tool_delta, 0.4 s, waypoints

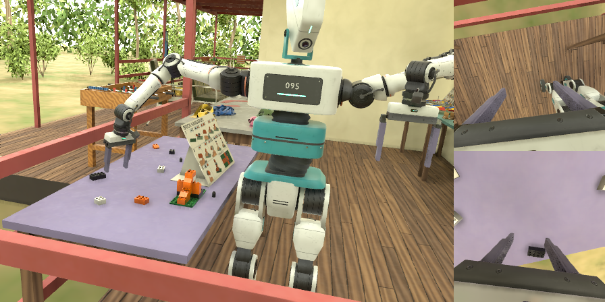R -448 545 1612, -18 97 16, -67 0 -74, 84. L 548 292 1108, 0 100 0, -97 0 24, 128. Base. Camera 618, 2 26 96, 100 -7 0

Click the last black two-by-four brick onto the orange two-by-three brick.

R427531517500500501500 L500500500 B500500500
